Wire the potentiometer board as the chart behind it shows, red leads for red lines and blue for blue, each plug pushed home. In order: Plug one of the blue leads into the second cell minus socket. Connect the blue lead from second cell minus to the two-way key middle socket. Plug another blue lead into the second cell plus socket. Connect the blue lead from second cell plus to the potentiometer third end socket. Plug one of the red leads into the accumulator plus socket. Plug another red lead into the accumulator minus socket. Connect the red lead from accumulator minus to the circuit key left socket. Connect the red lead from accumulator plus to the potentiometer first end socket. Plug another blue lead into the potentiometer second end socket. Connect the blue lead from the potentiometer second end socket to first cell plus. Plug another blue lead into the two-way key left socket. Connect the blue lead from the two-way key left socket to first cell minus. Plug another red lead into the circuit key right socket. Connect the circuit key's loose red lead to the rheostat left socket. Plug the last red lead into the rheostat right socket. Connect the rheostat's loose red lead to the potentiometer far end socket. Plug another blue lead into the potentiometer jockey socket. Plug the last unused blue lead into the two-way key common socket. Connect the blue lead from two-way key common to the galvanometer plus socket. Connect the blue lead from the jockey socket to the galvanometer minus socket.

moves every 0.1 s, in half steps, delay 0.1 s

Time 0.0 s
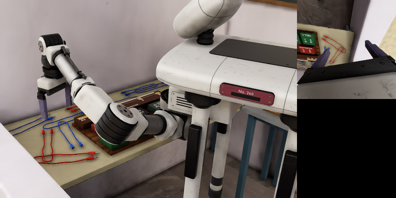C525 R427637519499600499453499412110e483612456

hold
R500494500
R500482500e500482500
R500464500e500464500
R500452500e500454500
R500448500e499454502
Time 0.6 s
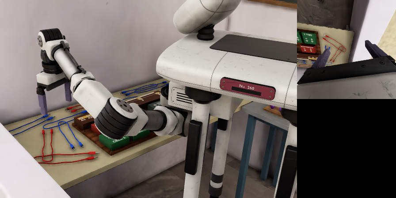C525 R427632519499600500453499412110e483609457

R500450500e499454502
R500454500e500454500
R500460500e501456498
R500472500e503462497
R500486500
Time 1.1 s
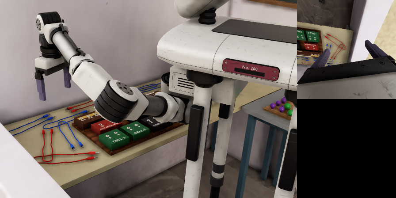C525 R427620519499600500453499412110e483596457

hold
R500500500
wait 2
E493501
E476503
E458506
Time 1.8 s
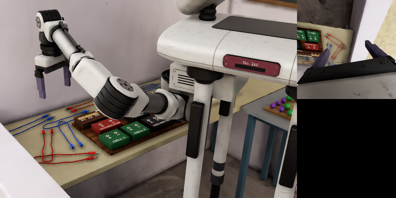C525 R427619519499600500453499412110e483594457

E454506
hold
hold
hold
hold
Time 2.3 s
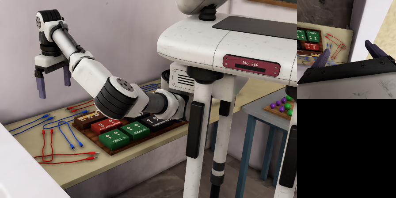C525 R427619519499600500453499412110e483594457

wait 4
R500502500
R497504501502502501500
R494508503505506503500e504504493
R493510505509508505500e508504491
R492514507509510508500e511508488
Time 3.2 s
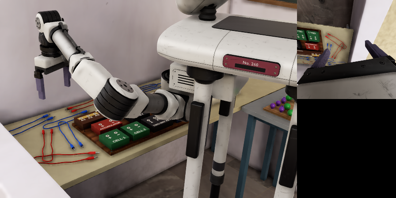C525 R426620519498600501452500413110e483594456

R489516507511512509500e511512488
R486518508513514510500e513514485
R483520509515518513500e517514482
R481522512516520516500e521516480
R480520514517520519500e522522478
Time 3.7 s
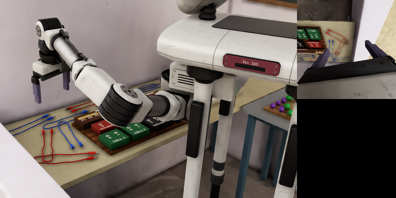C525 R423624521491599513441505420110e487597452

R480518514519522523500e525524477
R479518516520526525500e530522476
R479516516521526528500e533524475
R477510517521526533500e535526474
R477506517519528539500e538532473
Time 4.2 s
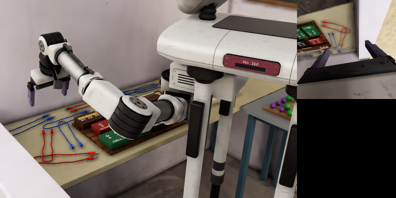C525 R418629525477593530425503434110e494603446

R479498516519528543500e543532474
R481490517520526546500e547530474
R483482518520524550500e549532475
R483474518519522555500e548536477
R486462517517518558500e543536481
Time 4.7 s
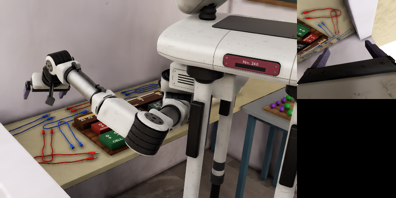C525 R412628530454569555413479455110e505611440

R489452519518516561500e542534483
R493440521517512563500e536532486
R496430523519508564500e528524491
R503422527520508562500e517522494
R506418533523508561500e501518498
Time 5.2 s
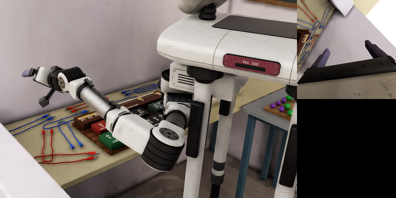C525 R410614535435527571431440460110e514618436

R508416542523508561500
R516422557520512562500
R524436578516520565500e439504514
R534460598510526563500e419496525
R548486610503532559500e410494532
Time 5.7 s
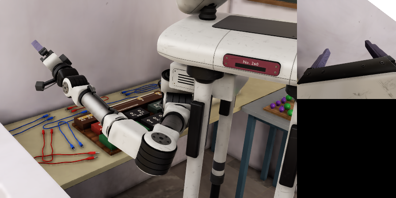C525 R413595546439482577464419453110e508621437

R556508611498536556500e410496536
R568522606491538557500e418490538
R582534598486536561500e425488542
R593540583484534572500e435486541
R600544567486532582500e445482540
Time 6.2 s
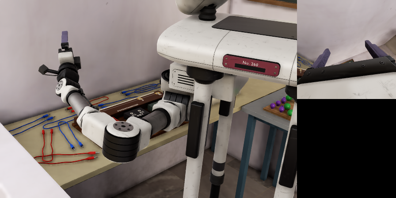C525 R430596576488462592503408462110e486620447

R599548548488530593500e454482536
R597554532492530602500e465476528
R589558514497528609500e473476526
R576564500503530615500e481474521
R562568489507532617500e485474519
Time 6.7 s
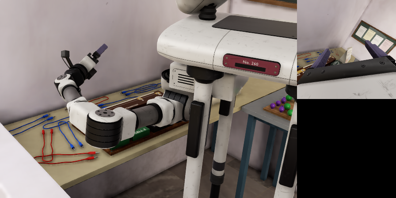C525 R454608588536481591559429462110e475615455

R546572480509536613500e488474516
R532576472509540609500e491474516
R515576465510546603500e491476516
R499576462507548596500e491476516
R484572459504550590500e492478514
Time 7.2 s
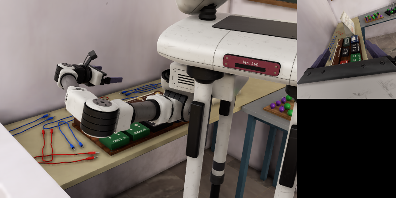C525 R467627583561528574575512434110e472609459

R475564456501550583500e492482514
R464556454496550576500e494478515
R455548454493550568500e494478515
R450540455492550562500
R447530456491548557500
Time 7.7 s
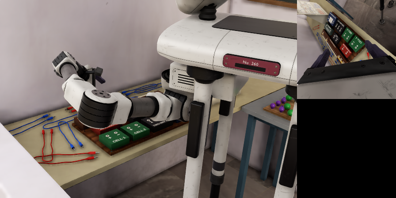C525 R459646570549575544504549413110e470604463

R446522458487544550500
R447516460486540545500
R447508463484536539500
R451502465486532533500e498488508
R456498468486530529500e496494507
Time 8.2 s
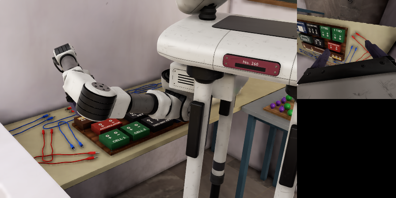C525 R444651558523595519451529418110e469600466

R460498473486526524500e497494505
R465496477487522523500e499492506
R471494481489518519500e499494506
R477492484490514513500
R483494490492510509500
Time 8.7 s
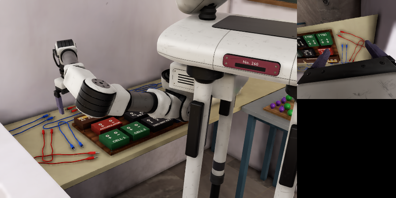C525 R434650551505600504429506430110e468599467

R488496493494506506500
R496498495498504503500
hold
hold
hold
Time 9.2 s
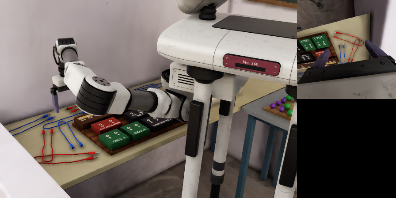C525 R432649550500600500425500434110e469597467

B502499498
B512494488
B526485475
B538478463
B544474457
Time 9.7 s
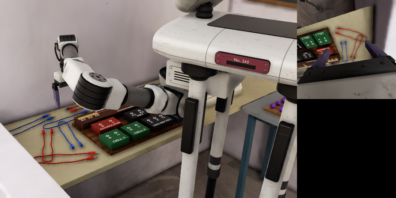C525 R430648563500600501422500438110e465597476

R499502502 B542476458
B534481466
B520489480
hold
hold
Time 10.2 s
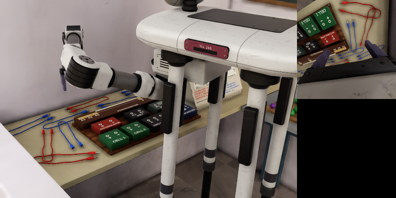C525 R429649599500600500415500447110e452597511

hold
hold
hold
hold
hold
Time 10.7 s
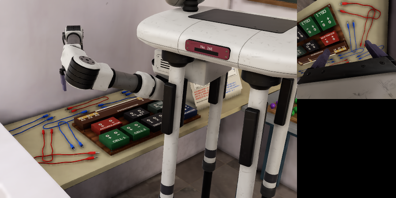C525 R429649598500600500415500447110e452598510

R499496497485500490500e481504529
R497500497468502482500
R495528496457502473500
R495558492451502471500
R496584492455502473500
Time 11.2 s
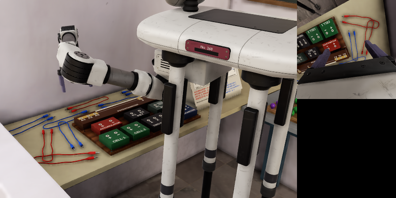C525 R428652597515596477415501448110e446597521

R496600494463502478500
R495606496468502482500e468552563
R497606497471502485460e476540566
R499606497475502486460e482526572
R499608497477500487460e483542568
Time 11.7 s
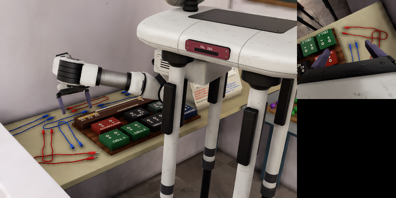C525 R427679595531579448414500449110e437609541

R498608499479500488500e484566560
R498604499481502489500e489574553
R498584499489502494500e494558540
R500558500496500499500e497540518
R500528500499500502500
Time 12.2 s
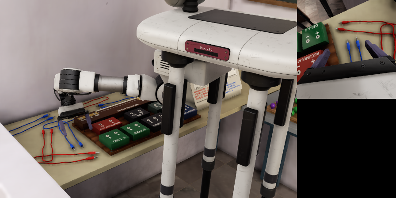C525 R427703595538567436414501449110e433624557

R500508500499500502460
R502502501500500500460
R500500500502500501466
hold
R500498500500500500500
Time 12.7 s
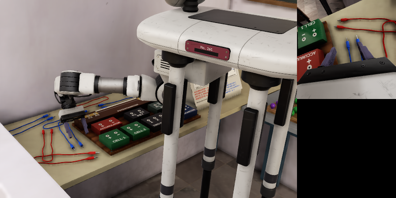C525 R427706595538567436414500449060e433626557

hold
hold
hold
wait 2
R504512489500500500485
R510522478
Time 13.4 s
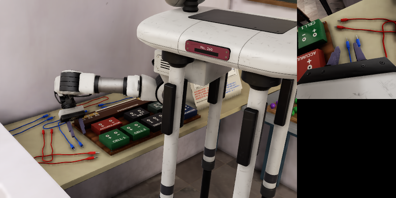C525 R427706595538567436414500449042e433626557

R511528476
R509530482
R505528487
R503524493
R501516496
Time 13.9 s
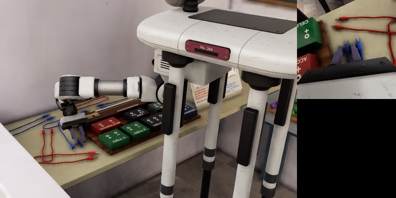C525 R429714590538567436414500449027e433629554

R500510500
R500508500
hold
R500508500502500501473
hold
hold
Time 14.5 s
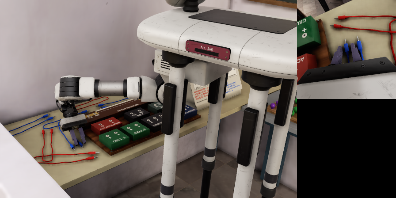C525 R429715589538567436414499449027e433630554

hold
hold
R504508501503498499500
hold
hold
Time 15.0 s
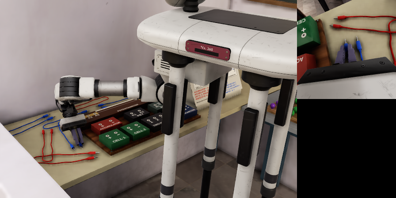C525 R429715589538567436414499449010e433630554

R507478503506492500500
R513450505513482505500
R518438509520466514500
R527446514526450522500
R535454520526442527500
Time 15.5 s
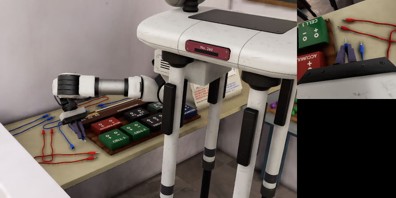C525 R432706591542576451425500434010e434624545

R544456525526440529500
R553458528522442532500
R563462532519442535500
R572466537516440536500e536430454
R575472539512442536500e528442476
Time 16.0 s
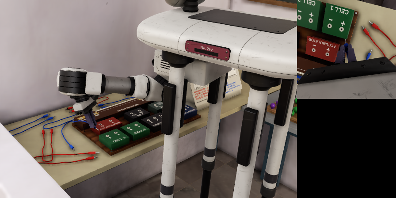C525 R444696597533593486463500407010e442610522

R565480533506454530500e512472490
R550488525502466522500e502486505
R543490522502470518500e497492514
R543490522500472517500e490502522
R541492522497472518500e482512532
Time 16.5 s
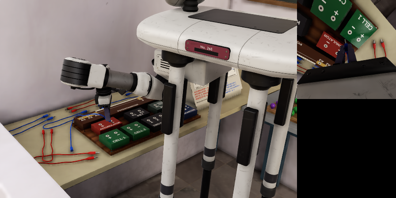C525 R461691606508600501505501400010e445601521

R539496521497472520500e479514545
R539496521497472518500e482498560
R540494519496472518500e484488573
R538496518493470519500e480496582
R538498518491470518500e478512588
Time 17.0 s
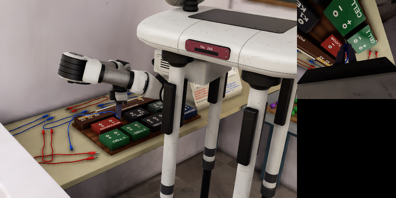C525 R471689612490599498530501405010e440602534

R536500518491472518500e483508596
R538500518491470518500
R545502521485458524500
R552504526477448528500
R549506524472444530500
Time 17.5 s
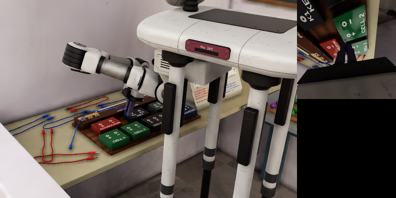C525 R482689617474595482559501419010e438602563

R542508520469442527500
R531514514468442524500
R522518510467444520500e537520589
R513524505474458514500
R507528503485476507500
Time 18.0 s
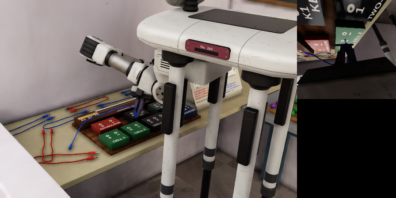C525 R490693622474577442591500459010e447605599

R504520501494490504500
hold
hold
R500500500501500498500
hold
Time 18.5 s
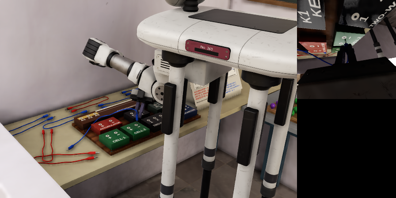C525 R491696622476574437594501466010e449609604

hold
hold
R494500498496500500500
R493500497491500501500
R494504498491500501500
R498510499
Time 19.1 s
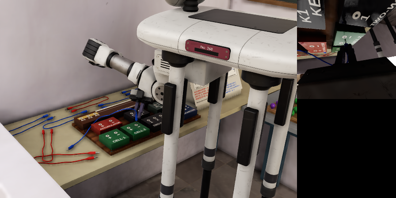C525 R490696622477572435594499466010e449609604

R501514498
R500516500
R500510500
R500504500
hold
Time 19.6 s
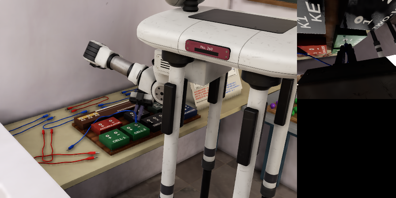C525 R490699621477571433594499466010e450612605

hold
R500510500
R500520500
R500528500
R500528500
R500526500
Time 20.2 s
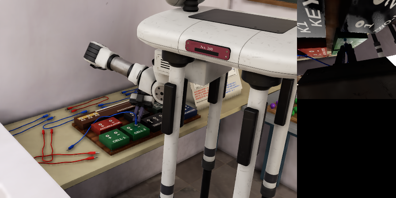C525 R490701621476570433594499466010e450614606

hold
hold
R498506499
R498498499505500498512
hold
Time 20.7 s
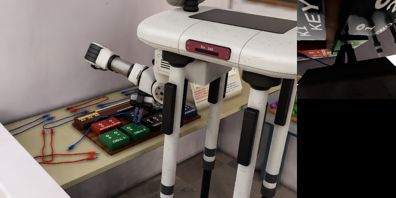C525 R490702621476570433594499466010e450615607

R500496500
hold
hold
hold
R500498504
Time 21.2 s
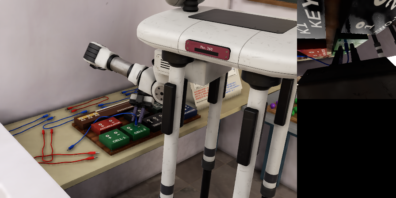C525 R490702621477571434594499466022e449614606

R509478522
R516454542
R513432550502496501500
R505426544505488498500
R489446524517468496500
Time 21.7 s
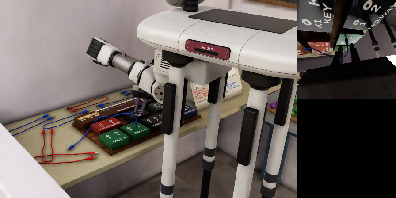C525 R493691630478572434595500468022e452609608

R474472501525448495500
R463486486531438497500
R456492481534436500519e448484370
R447492476533436504500e450506358
R440494473531436507500e460516351
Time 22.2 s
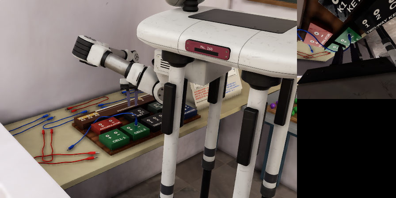C525 R484685629508588453599500516022e442601585

R433496469532436512500e479498349
R428498465530436516500e499480354
R423500461527438519500e507494360
R420502457524438522500e513512366
R416502456523438525500e526500379
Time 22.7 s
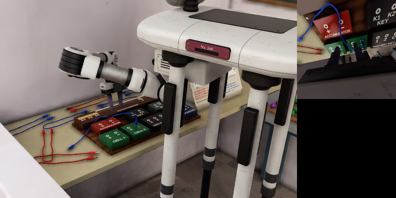C525 R468684620514598483577500564041e438601546

R414504455519438529500e532488397
R417504454517438530500e529508411
R417506452512438530500e527510427
R419510453507438533500e524494453
R423510454505438534500e515502471
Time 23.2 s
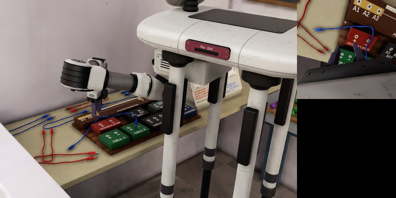C525 R446685608492600503529499596041e445603519

R428510458500436534500e500518487
R434514460496436535500e489512511
R441516463492436533500
R448514468488438532500
R455516473484438532500
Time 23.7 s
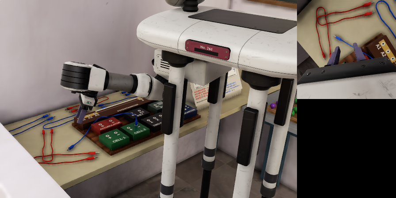C525 R426688596461591486466500594041e445604518

R464516476480436531534
R473518479477436528500
R480520484475440523500
R486526491479456516500
R493528495488474508500
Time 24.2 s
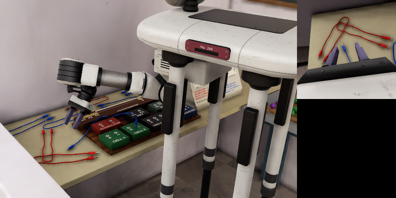C525 R417693590458574447422500562058e437608539

R497520497494488504500
hold
hold
hold
hold
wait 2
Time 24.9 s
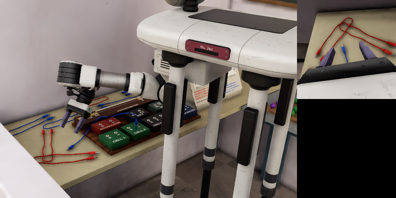C525 R417696590460570441417500556075e435613545

R504510489501496498460
R510522478503490499460
R511528476503488499460
R510530480501488498500
R506542483501486498462
R505554487501486498500
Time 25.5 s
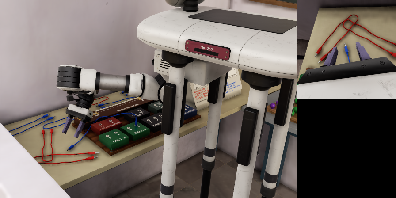C525 R419702585466572439413500549050e435616542

R503556491500492500500
R503548497
R503534499
R500520500
hold
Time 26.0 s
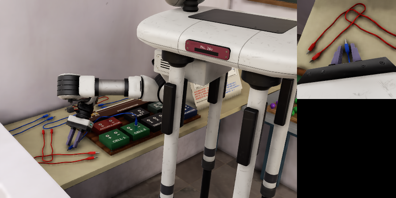C525 R420714583470572437410500543026e434625544

R500506500
hold
R500506500501500498474
hold
hold
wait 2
